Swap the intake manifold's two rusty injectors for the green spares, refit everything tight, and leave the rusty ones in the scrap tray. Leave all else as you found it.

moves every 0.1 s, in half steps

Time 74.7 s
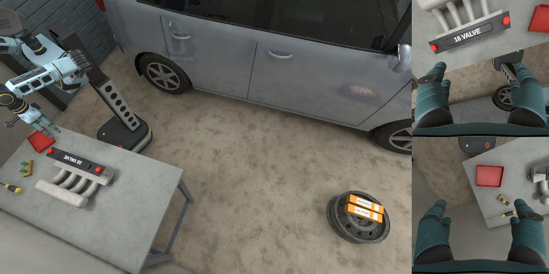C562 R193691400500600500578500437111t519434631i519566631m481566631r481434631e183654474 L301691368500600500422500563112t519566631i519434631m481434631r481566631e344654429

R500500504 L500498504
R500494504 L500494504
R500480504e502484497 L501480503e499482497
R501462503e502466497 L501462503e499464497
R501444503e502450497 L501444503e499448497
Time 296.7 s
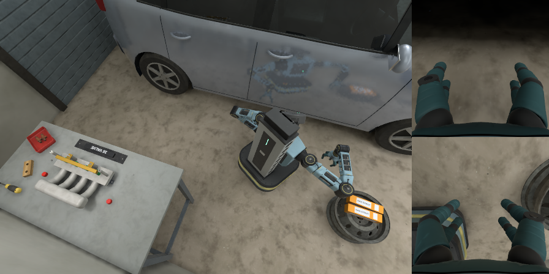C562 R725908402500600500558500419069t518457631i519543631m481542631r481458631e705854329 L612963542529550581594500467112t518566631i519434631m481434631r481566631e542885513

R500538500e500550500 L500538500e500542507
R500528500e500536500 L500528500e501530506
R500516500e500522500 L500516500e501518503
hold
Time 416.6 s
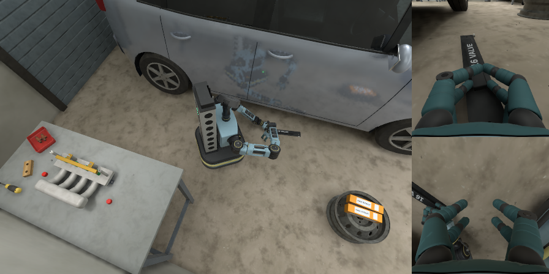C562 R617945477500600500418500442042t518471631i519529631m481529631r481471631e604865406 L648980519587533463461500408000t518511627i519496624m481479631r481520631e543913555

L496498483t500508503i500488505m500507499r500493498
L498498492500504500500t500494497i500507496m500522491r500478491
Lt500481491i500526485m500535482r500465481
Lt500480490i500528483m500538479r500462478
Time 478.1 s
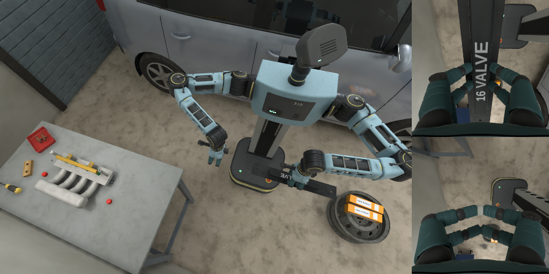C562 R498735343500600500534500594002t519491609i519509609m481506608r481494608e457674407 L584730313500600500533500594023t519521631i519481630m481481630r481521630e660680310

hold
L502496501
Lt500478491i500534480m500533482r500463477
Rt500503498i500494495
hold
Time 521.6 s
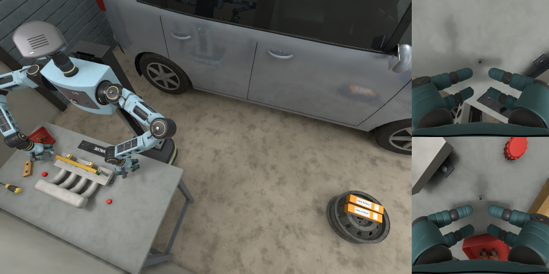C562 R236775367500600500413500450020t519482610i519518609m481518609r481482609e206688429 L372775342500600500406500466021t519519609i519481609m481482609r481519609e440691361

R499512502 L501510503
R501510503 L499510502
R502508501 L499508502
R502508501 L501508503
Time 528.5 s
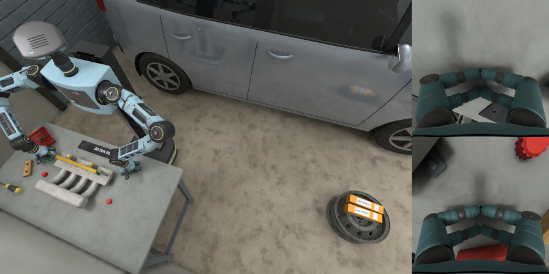C562 R236784366500600500416500445000t519493609i519509609m481506608r481494608e207691426 L372785344500600500405500470001t519508608i519491608m481494608r481506608e438695359

L502492501
L499488502
L499488502
hold
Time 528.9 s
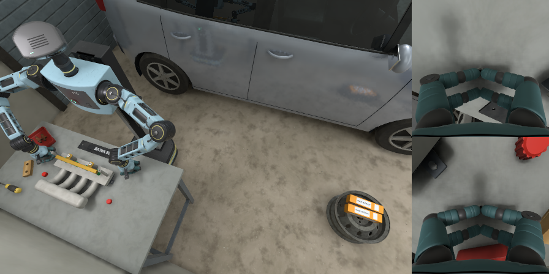C562 R236784366500600500416500445000t519493609i519509609m481506608r481494608e207691426 L372784344500600500405500470001t519508608i519491609m481494608r481506608e438694359

hold
hold
hold
R501482503500502500500 L501488503
R501458503500506500500 L498474503500504500500
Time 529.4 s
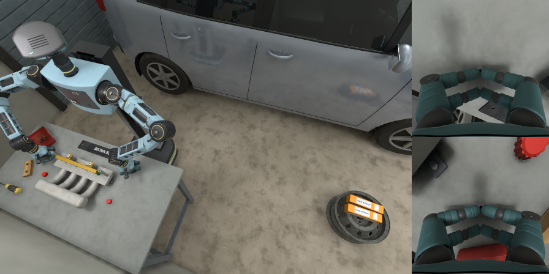C562 R236782366500600500416500446000t519493609i519509609m481506608r481494608e207690427 L372783344500600500405500470001t519508608i519491609m481494608r481506608e439694360

R504416500500514500500 L491446504500510500500
R512378500500522500500e492458528 L478422505500518500500
R532352499500534500500 L452406508500528500500
R556346497500544500500 L429402512500536500500
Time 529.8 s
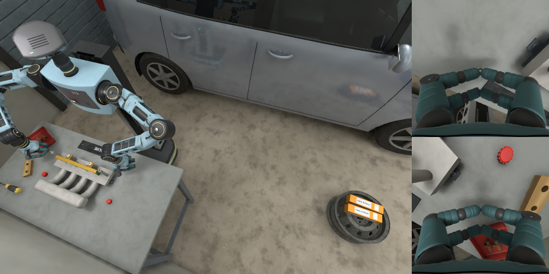C562 R239762366500600499409500458000t519493609i519509609m481506608r481494608e205685431 L367770345500600500402500481001t519508608i519491609m481494608r481506608e439691360

R591366494502554501500 L403412515500544500500e433494430
R623394492503562499500 L384426515500546500500
R651432489503566499500 L372444516500548500500
R667466487501568498500 L365456519500548500500
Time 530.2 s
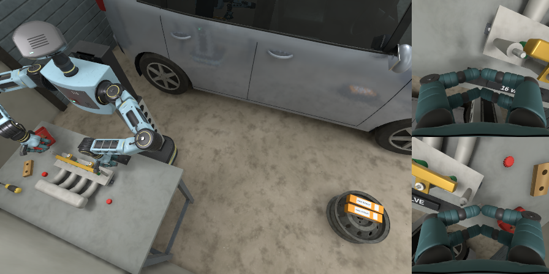C562 R259746364500600500400499492000t519493609i519509609m481506608r481494608e207680423 L347758347500600500400500507001t519508608i519491609m481494608r481506608e426691346

R671500487501568498500e557494356 L367464520500546500500
R662526491501566498500 L374470520500542500500
R629542494498554499500 L398478519500532500500e393498463
R591544498498540499500 L425484514499524502500
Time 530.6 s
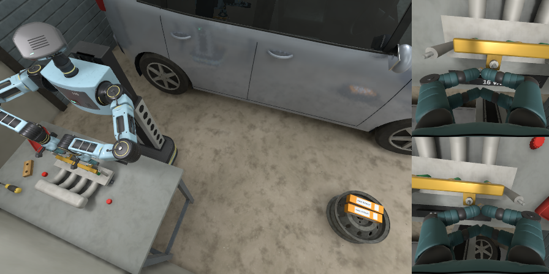C562 R283749363499600500404499527000t519493609i519509609m481506608r481494608e217680400 L328754349501600500405501530001t519508608i519491609m481494608r481506608e404692336

R551532501499524497500 L459492509
R524518503 L480496506
L493498503501502503500i500503499
hold
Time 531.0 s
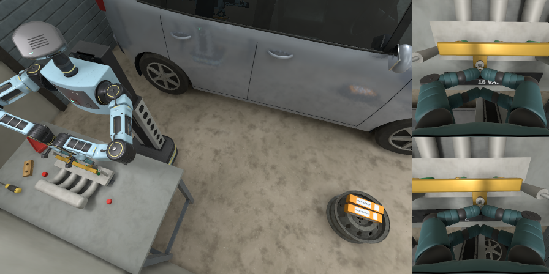C562 R288753363500600500406500534000t519493609i519509609m481506608r481494608e221682395 L324753350500600500406500534000t519508608i519491609m481494608r481506608e398692334

L502500501
hold
hold
hold
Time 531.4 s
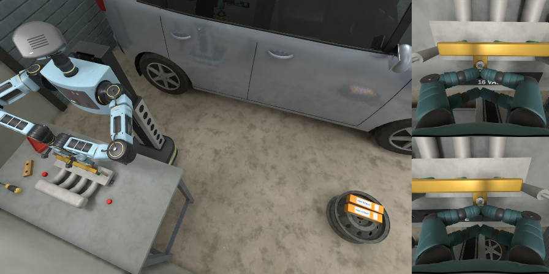C562 R288753363500600500406500534000t519493609i519509609m481506608r481494608e221682396 L324753350500600500406500534000t519508608i519491610m481494608r481506608e398692334

R499500502
hold
hold
Lt500498499i500504497
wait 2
R502504501 L501502503
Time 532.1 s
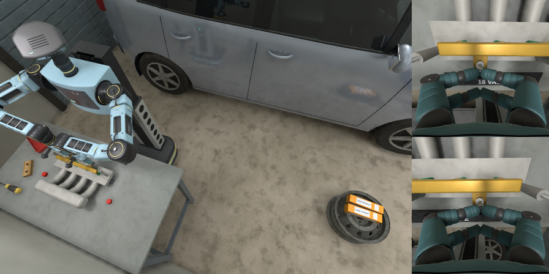C562 R288753363500600500406500534000t519493609i519509609m481506608r481494608e221682396 L324753350500600500406500534000t519508608i519491610m481494608r481506608e398692334

R502508501499500502500 L501506503
R503512502 L501512503
R503512502 L501514503
R502512501 L501512503
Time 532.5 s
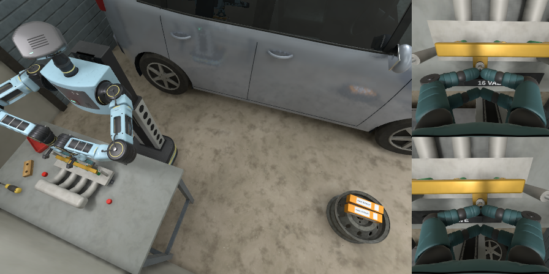C562 R288755363500600500406500534000t519493609i519509609m481506608r481494608e221683395 L324755350500600500406500534000t519508608i519491610m481494608r481506608e398693334

R502510501 L501510503
hold
L499504502i500504498m500503498
Lt500499500
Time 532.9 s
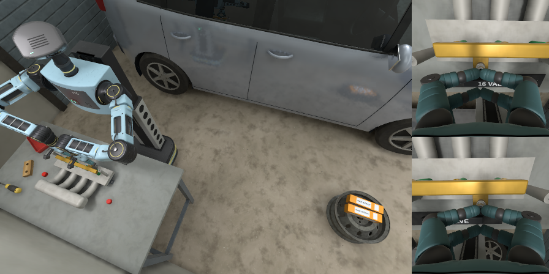C562 R288756362499600499406500534000t519492609i519509609m481506608r481494608e221683395 L324756350500600500406500534000t519506607i519492608m481494608r481506608e398693335

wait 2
Rt500501499i500497498m500499499r500501499 Lt500501501i500502499m500502499
Rt500500501i500500501m500501500r500501500 Lt500505501i500498499m500497500r500503500
Rt500498500i500502500m500502500r500498500 Lt500509502i500493501m500491501r500508501
Rt500495500i500505500m500504500r500495500 Lt500510502i500491501m500490501r500510501
Rt500490500i500509500m500508500r500491500 Lt500510503
